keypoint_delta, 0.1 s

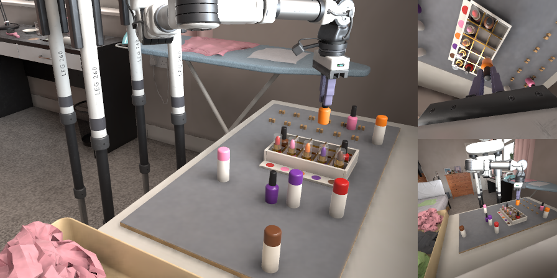R 309 353 989, 1 100 0, -15 0 99, 15. Base. Camera 540, 0 43 90, 100 0 0

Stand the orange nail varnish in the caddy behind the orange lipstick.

R474503471499500506501500494 B500500500
